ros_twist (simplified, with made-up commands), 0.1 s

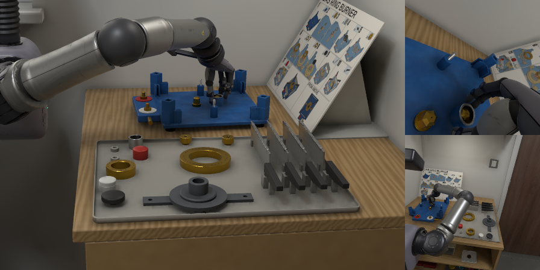R 538 55 44, 0 -1 -100, 67 75 -1, 40, tips 12 13 104, 20 65 105, 5 66 105, -8 35 52. Base. Camera 290 -1520 549, 12 93 -36, 99 -13 2

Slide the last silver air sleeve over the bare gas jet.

twist: {linear: {x: -0.012, y: -0.011, z: 0.088}, angular: {x: 0.00, y: 0.01, z: 0.09}}
gripper: {position: 0.044}
thumb: {thumb_x: 0.000, thumb_y: 0.000, thumb_z: 0.000}
index: {index_x: 0.000, index_y: 0.000, index_z: 0.000}
middle: {middle_x: 0.000, middle_y: 0.000, middle_z: 0.000}
ring: {ring_x: 0.000, ring_y: 0.000, ring_z: 0.000}
cmd_vel: {linear: {x: 0.000, y: 0.000}, angular: {z: 0.00}}
